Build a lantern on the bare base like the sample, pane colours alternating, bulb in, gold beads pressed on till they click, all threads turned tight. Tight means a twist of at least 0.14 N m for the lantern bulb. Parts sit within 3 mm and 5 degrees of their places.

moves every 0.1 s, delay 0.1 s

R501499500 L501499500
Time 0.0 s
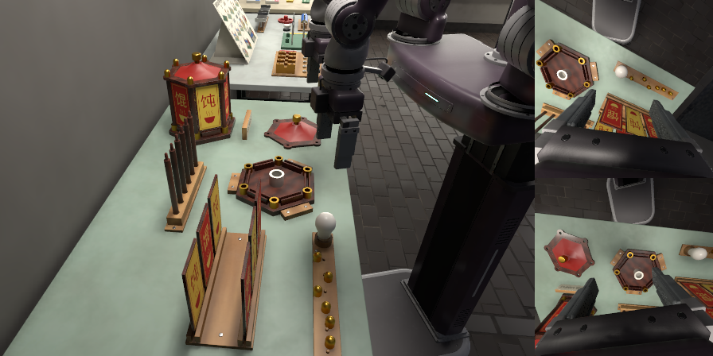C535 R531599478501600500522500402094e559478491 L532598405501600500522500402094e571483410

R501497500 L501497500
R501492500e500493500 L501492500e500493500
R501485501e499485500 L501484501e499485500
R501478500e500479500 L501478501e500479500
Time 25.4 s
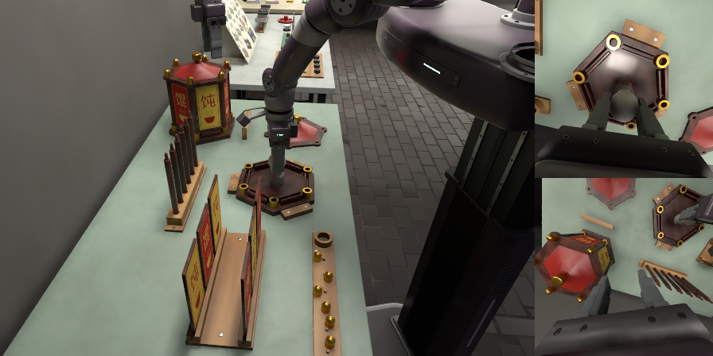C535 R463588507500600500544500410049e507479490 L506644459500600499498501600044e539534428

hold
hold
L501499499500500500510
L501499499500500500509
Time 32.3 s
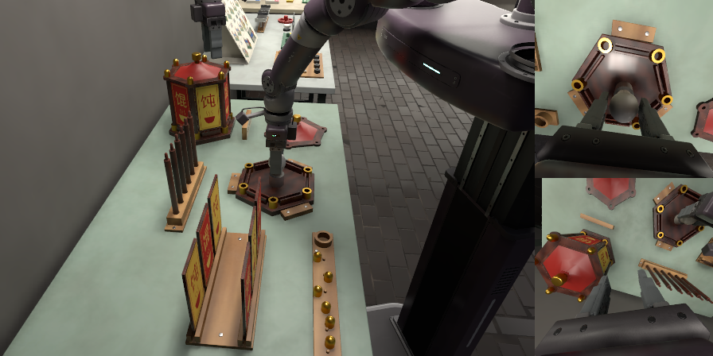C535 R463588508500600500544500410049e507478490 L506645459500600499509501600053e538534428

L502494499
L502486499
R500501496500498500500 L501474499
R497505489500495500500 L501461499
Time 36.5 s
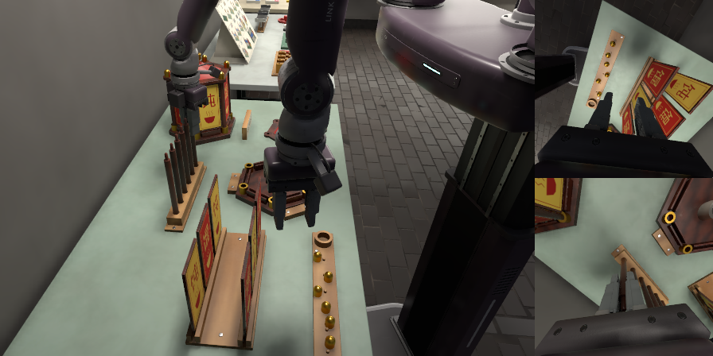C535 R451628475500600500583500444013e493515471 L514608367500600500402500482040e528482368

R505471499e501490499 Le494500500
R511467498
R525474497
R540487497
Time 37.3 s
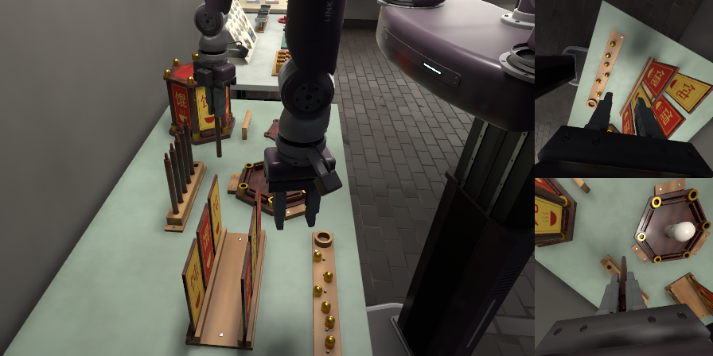C535 R471614474499600500583500444013e501493471 L514608367500600500402500482040e527482368

R553500495
R553499495
R552499496
R552500496
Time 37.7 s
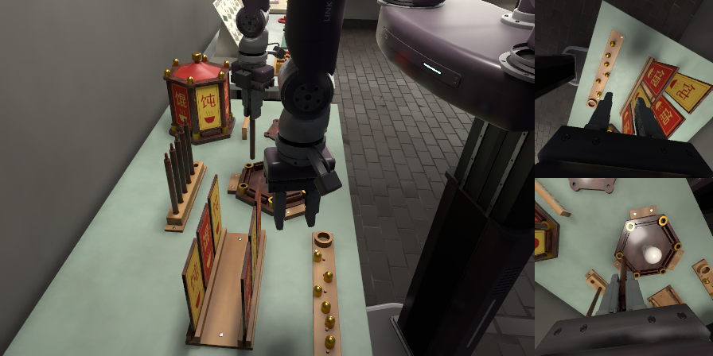C535 R494614472499600500583500444013e506488471 L514608367500600500402500482040e527482368

R552500496
R552500496
R549502496
R543506496
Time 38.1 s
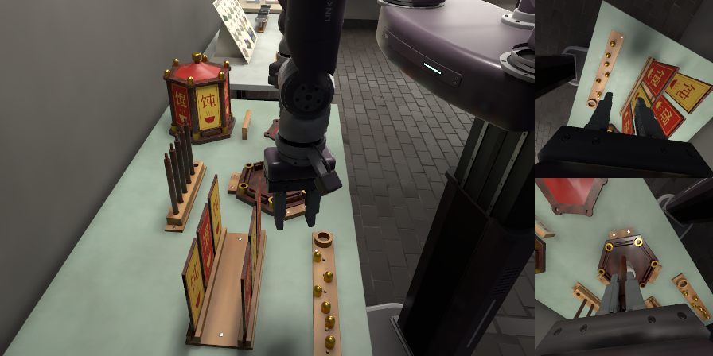C535 R516614471500600500583500444013e510487472 L514608367500600500402500482040e527482368

R528511497
R513513499
R504509500
hold
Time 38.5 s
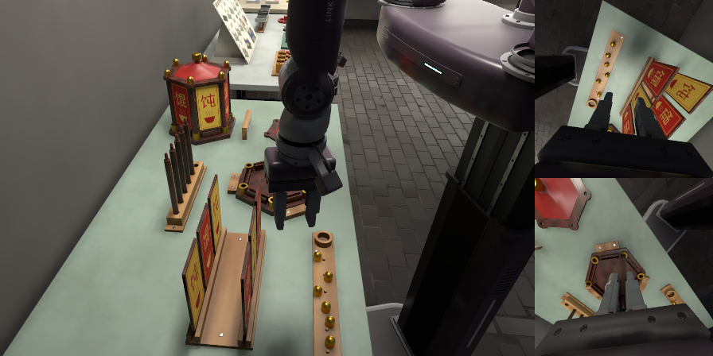C535 R529619470500600500583500444013e510494472 L514608367500600500402500482040e527482368

hold
hold
hold
hold
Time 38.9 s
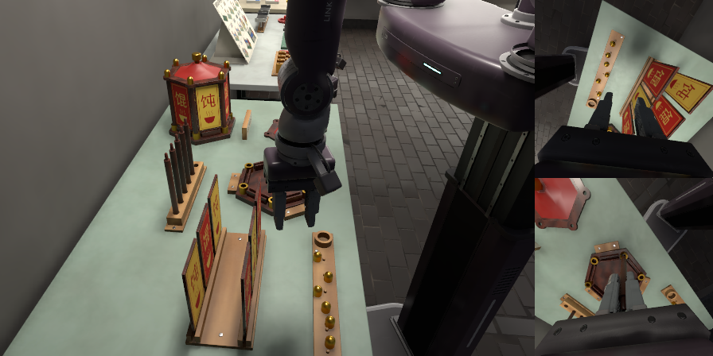C535 R529619470500600500583500444013e510495473 L514608367500600500402500482040e527482368

hold
Re476508505
Re476508505
R501499500
Re477509505
Re477508505
hold
R501500500
hold
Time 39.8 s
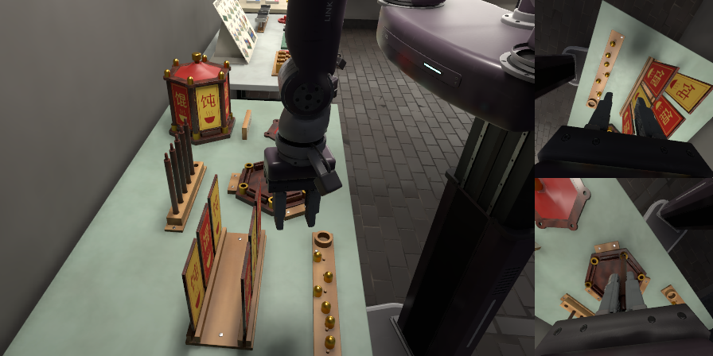C535 R529619470500600500583500444013e510495473 L514608367500600500402500482040e527482368

R502501501
R502503501
R502505501
R501507500
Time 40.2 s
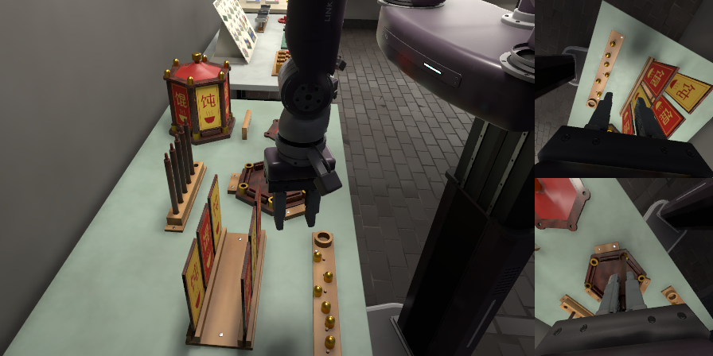C535 R529621471500600500583500444013e510496473 L514608367500600500402500482040e527482368

R501509500
R501510500
R501510499
R501507499
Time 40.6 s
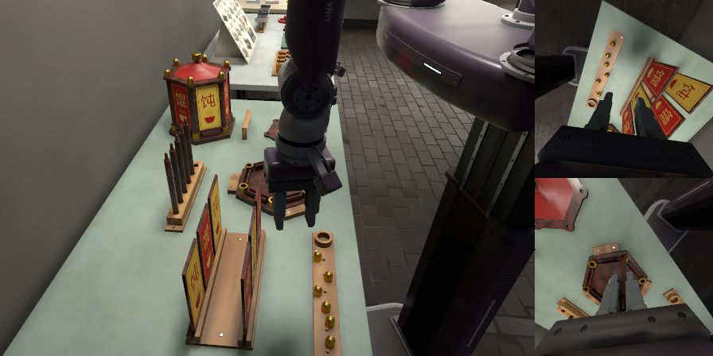C535 R529625471500600500583500444013e509500474 L514608367500600500402500482040e527482368

hold
R501501500
hold
hold
R501501500500500500513
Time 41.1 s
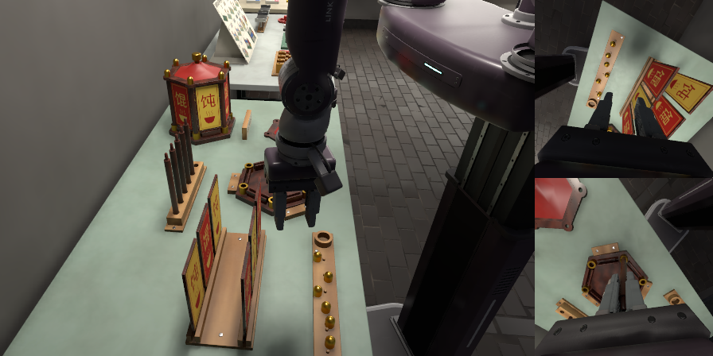C535 R529626471500600500583500444013e508502473 L514608367500600500402500482040e527482368

hold
hold
hold
R501494500500500500504
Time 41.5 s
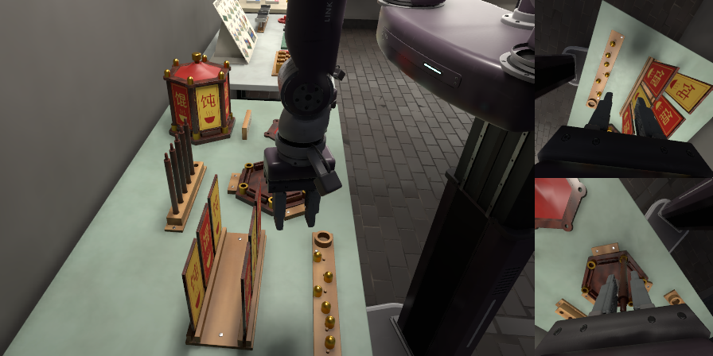C535 R529627471500600500583500444026e508502473 L514608367500600500402500482040e527482368

R501485500
R501473500500500500508
R500461499
R492460499500500500504
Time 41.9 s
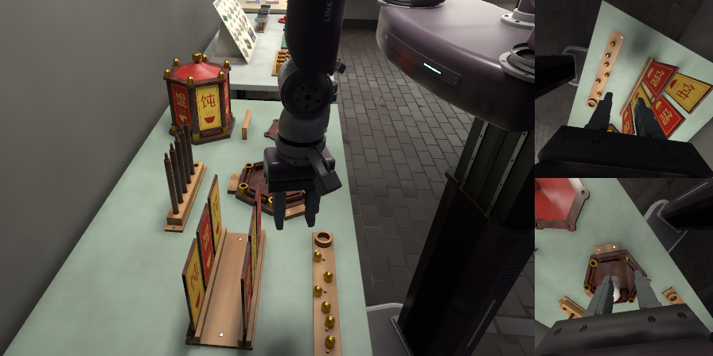C535 R529620471500600500583500444038e510496473 L514608367500600500402500482040e527482368

R479469498
R465481497
R454492497
R449498497
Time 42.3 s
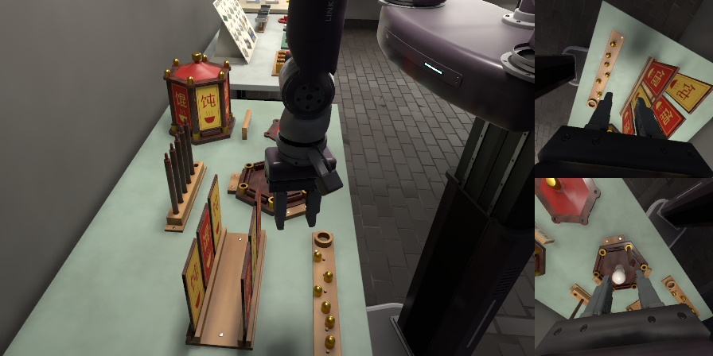C535 R520607470500600500583500444042e514480470 L514608367500600500402500482040e527482368

R449499498
R450498498
R450498497
R449498496
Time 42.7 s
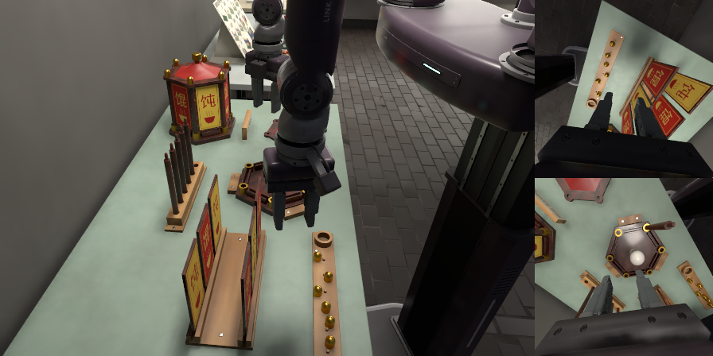C535 R497607469501600500583499444042e510480468 L513608367500600500402500482040e527482368

R449499496
R450499497
R450499497
R450499497
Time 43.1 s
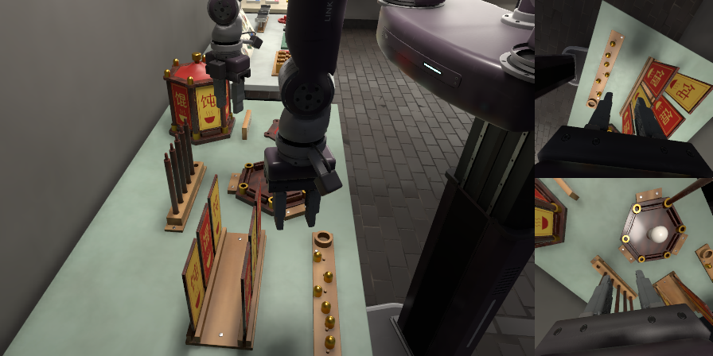C535 R475607467501600500583499444042e504486466 L514608367500600500402500482040e527482368

R451500497
R459508498
R473521498
R486533499
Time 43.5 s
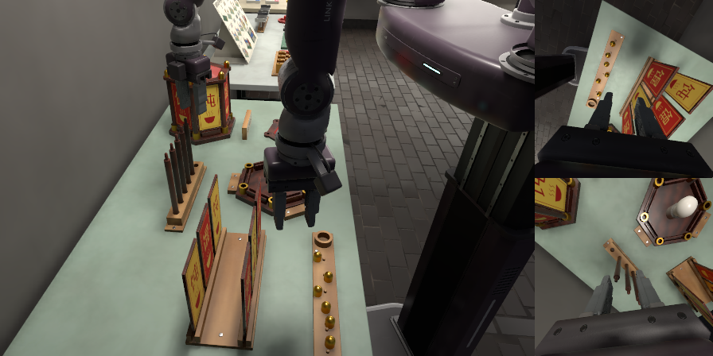C535 R454608465501600500583499444042e498496465 L514608367500600500402500482040e527482368

R495539500
R500537500
R502528500
R503517500
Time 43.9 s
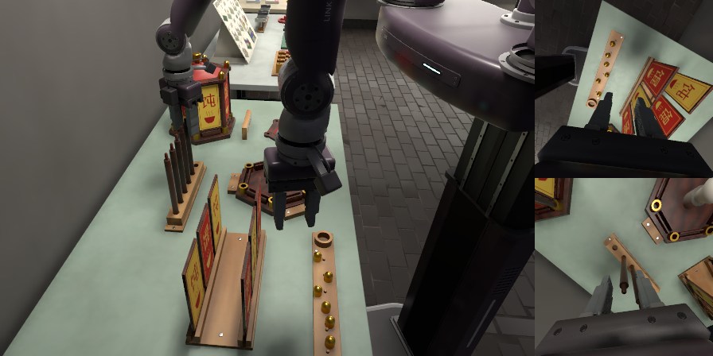C535 R450624465501600500583499444042e494513464 L514608367500600500402500482040e527482368

R502507500
hold
hold
R502499499
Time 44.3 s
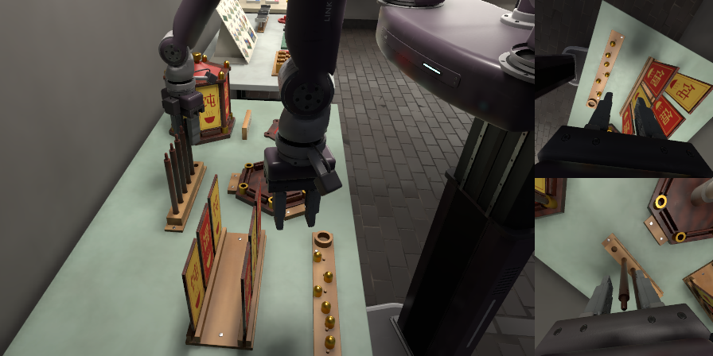C535 R450628465500600500583500444042e494517464 L514608367500600500402500482040e527482368

hold
hold
R502499500
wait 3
R501499499500500500460
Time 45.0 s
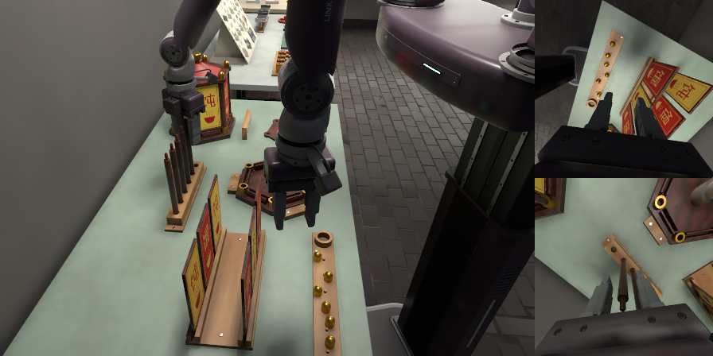C535 R450629465500600500583500444042e494517464 L514608367500600500402500482040e527482368

R501499499500500501460
R501499499500500501473
hold
R501494500
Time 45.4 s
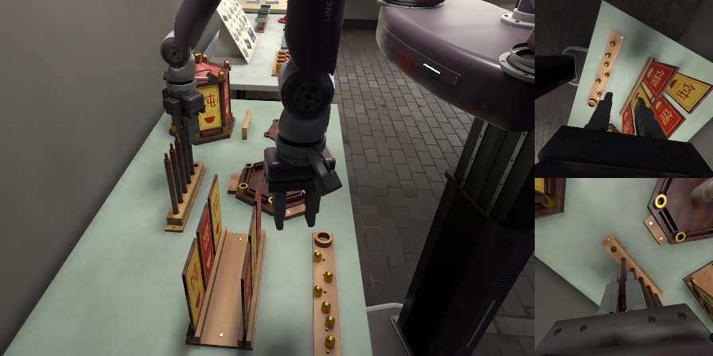C535 R450629465500600500583500444013e494516464 L514608367500600500402500482040e527482368

R502487500
R503477500
R506468501
R514469504
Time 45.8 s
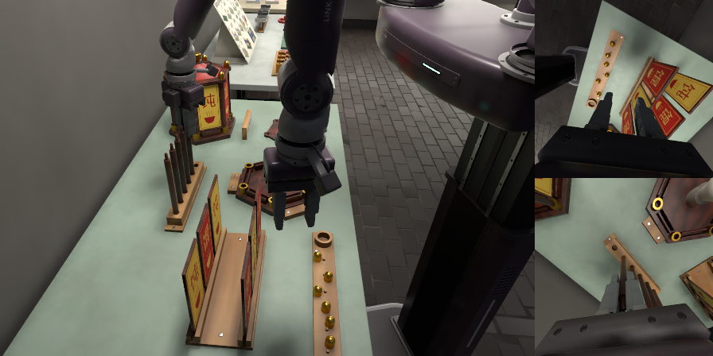C535 R450622465499600500583501444013e495511464 L513608367500600500402500482040e527482368

R527480508
R539491511
R545496513
R548499514
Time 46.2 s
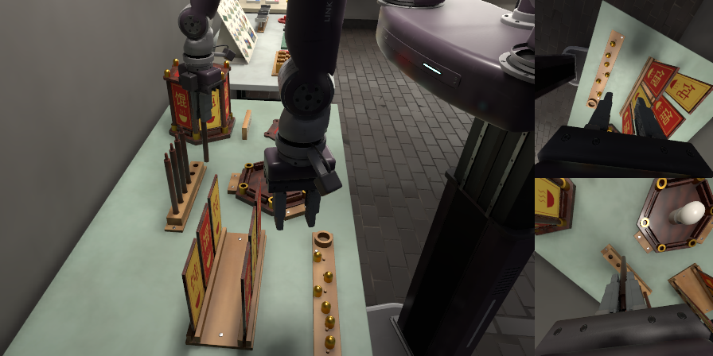C535 R463614469499600500583501444013e499498467 L514608367500600500402500482040e527482368

R548500514
R548499514
R548499514
R549500514
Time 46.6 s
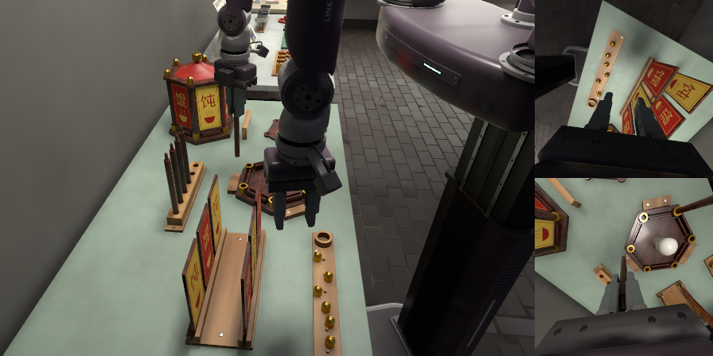C535 R483614475499600499583501444013e504490472 L514608367500600500402500482040e527482368

R549500514
R546501513e507497517 Le501500500
R542504512500500499500
R532509509
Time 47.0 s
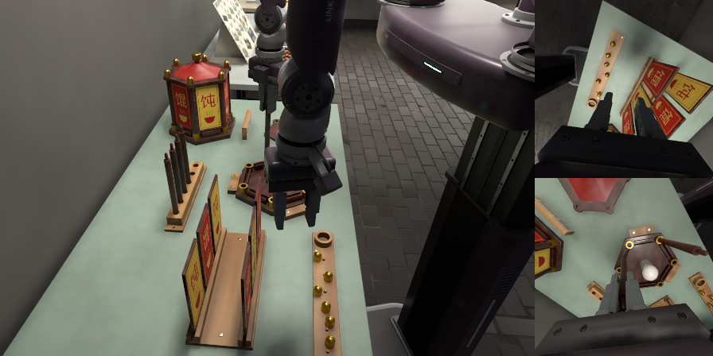C535 R503615482499600500583500444013e509487479 L514608367500600500402500482040e527482368

R517513505
R506511501
R502505500
hold
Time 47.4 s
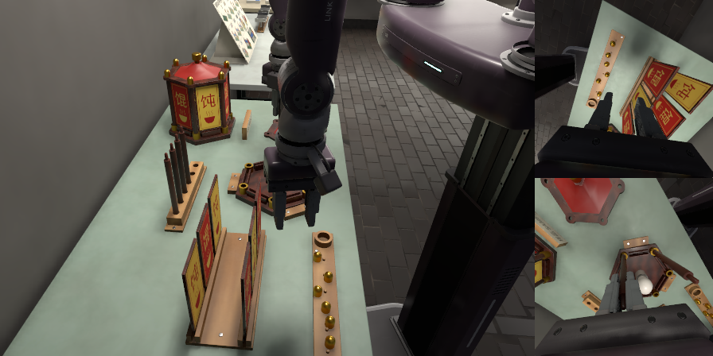C535 R509620484500600500583500444013e509492484 L513608367500600500402500482040e527482368

hold
hold
R501499499
R501500499
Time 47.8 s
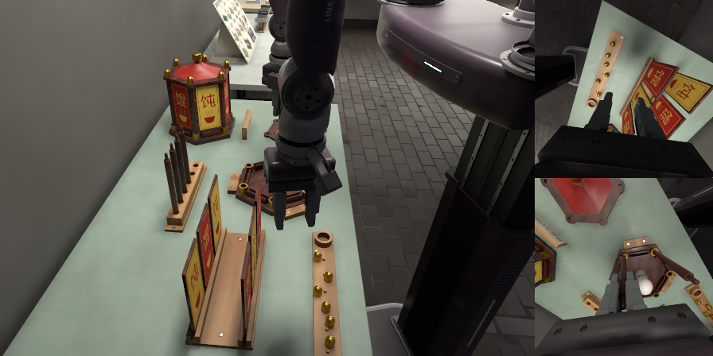C535 R509620484500600500583500444013e509492484 L514608367500600500402500482040e527482368

R501503499
R501505499
R501507500
R502509500
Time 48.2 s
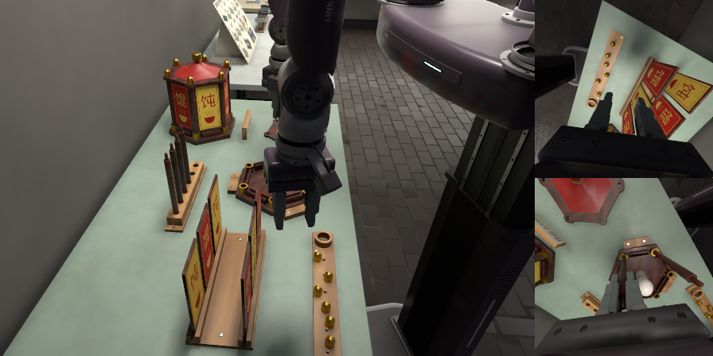C535 R509621484500600500583500444013e508494484 L514608367500600500402500482040e527482368

R502510499
R501509499
hold
hold
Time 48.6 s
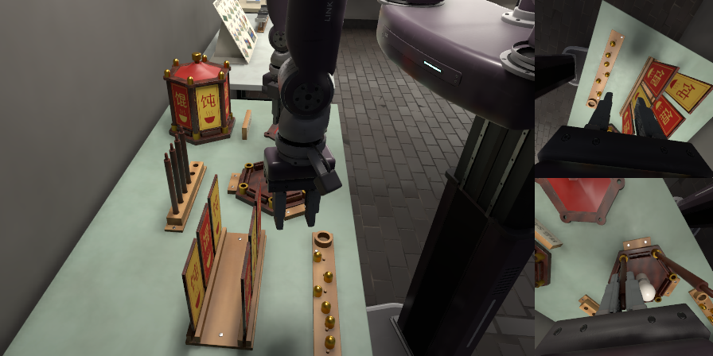C535 R510626484500600500583500444013e507498484 L514608367500600500402500482040e527482368

hold
R501500499500500500513
hold
R501499500
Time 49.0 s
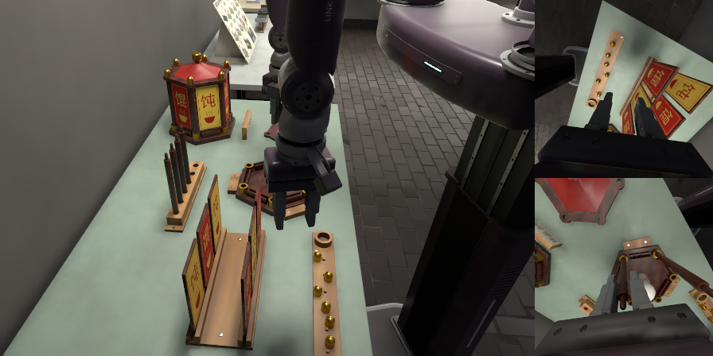C535 R510626484500600500583500444026e507498484 L514608367500600500402500482040e527482368

hold
R501498500500500501504
R501491499
R501481499500500500508
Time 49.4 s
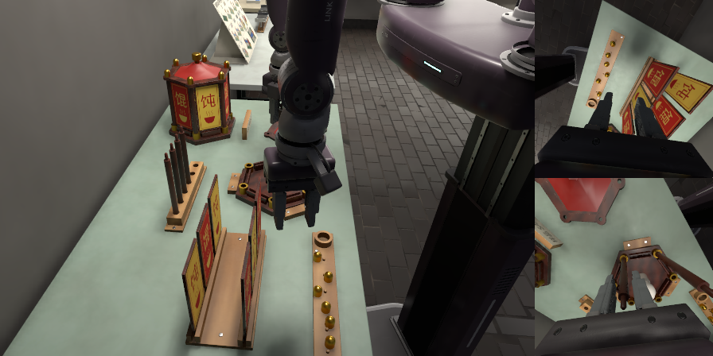C535 R510625484500600500583500444030e507498484 L514608367500600500402500482040e527482368

R500467499
R498458498500500500504
R488463493
R475474487
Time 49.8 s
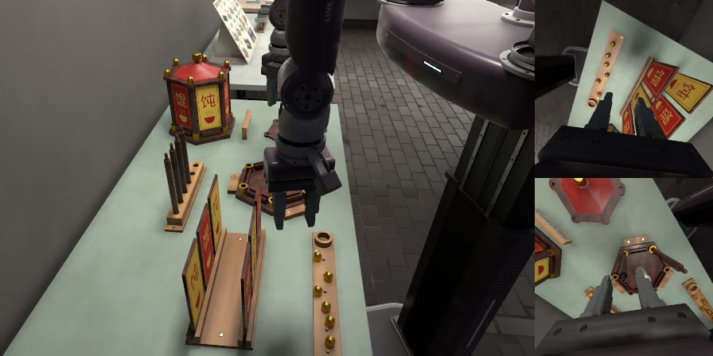C535 R508611483499600500583501444042e511486483 L514608367500600500402500482040e527482368

R464486482
R456495479
R454499477
R454499477
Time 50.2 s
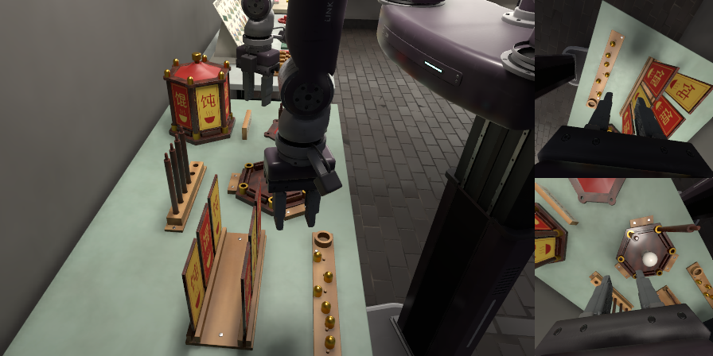C535 R492606475500600500583500444042e509480474 L513608367500600500402500482040e527482368

R455499477
R455499478
R455498478
R454499478
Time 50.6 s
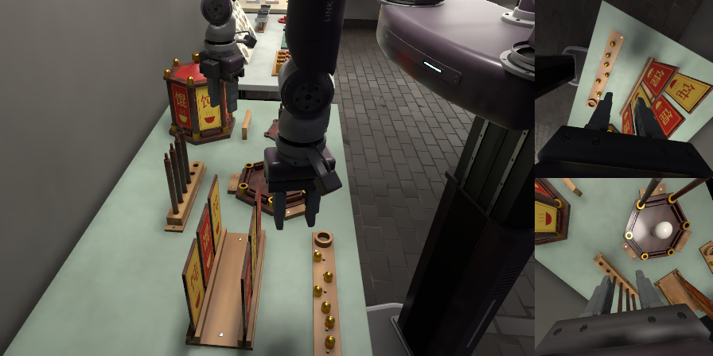C535 R471606465500600501583500444042e504485465 L514608367500600500402500482040e527482368

R455501478
R458504480
R470515485
R483528492
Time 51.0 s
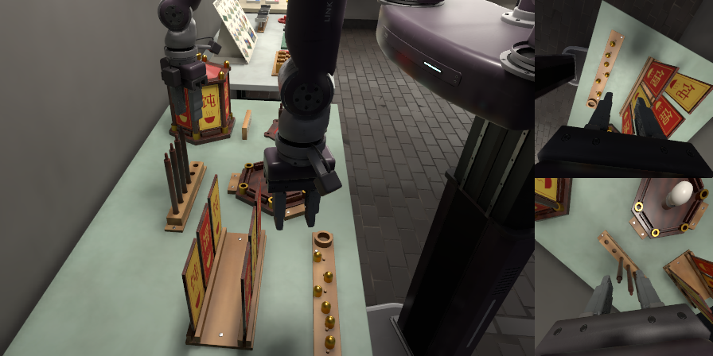C535 R453608456500600501583500444042e498495459 L513608367500600500402500482040e527482368

R493537497
R499539499
R500533500
R501523500
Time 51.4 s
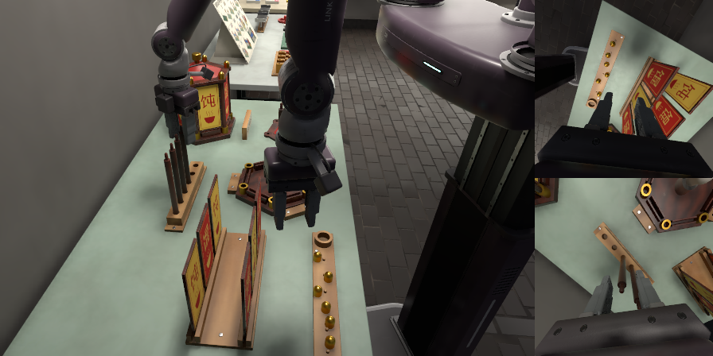C535 R449624454501600500583500444042e495511458 L514608367500600500402500482040e527482368

R502512501
hold
hold
hold
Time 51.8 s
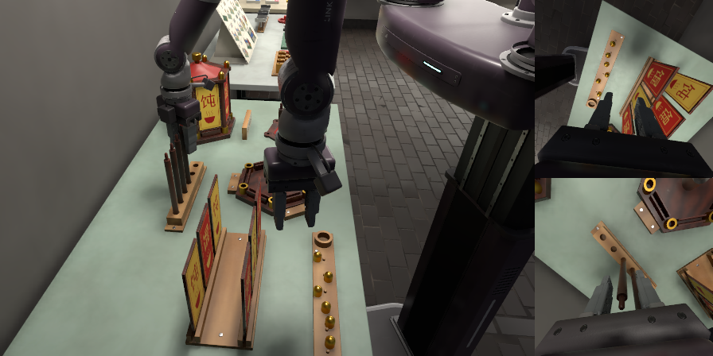C535 R449628455500600500583500444042e494517458 L514608367500600500402500482040e527482368

hold
hold
R500499500
hold
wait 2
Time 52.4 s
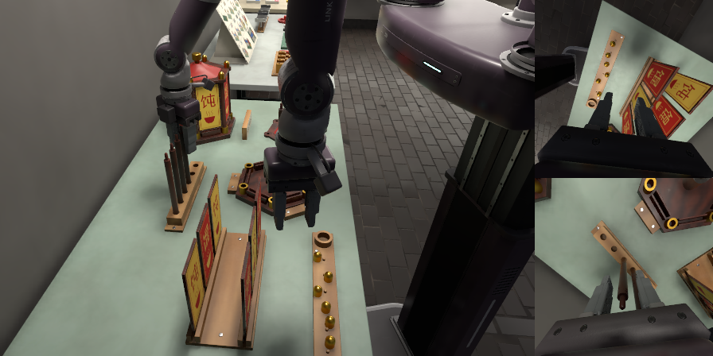C535 R449628455500600500583500444042e494517458 L514608367500600500402500482040e527482368

R501499500500500500460
R501499500500500500460
R502499500500500500460
R502499500500500500487
hold
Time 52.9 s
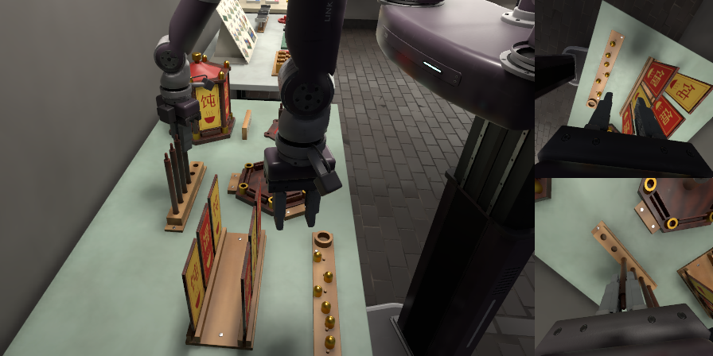C535 R449628455500600500583500444013e494517458 L514608367500600500402500482040e527482368

hold
R501494500
R501487500
R503477500
R506468501
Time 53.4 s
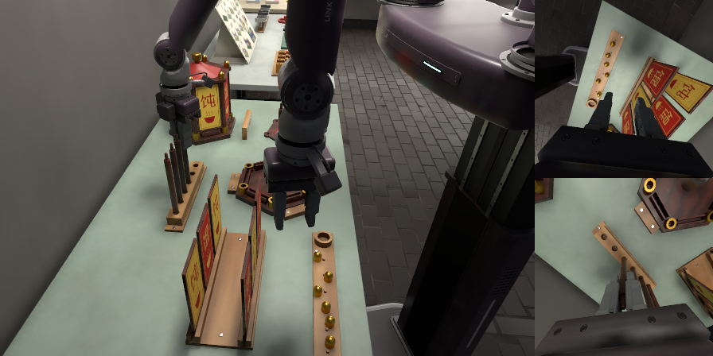C535 R449626455500600500583500444013e495515458 L514608367500600500402500482040e527482368

R515469506
R528480513
R538490518
R544497521
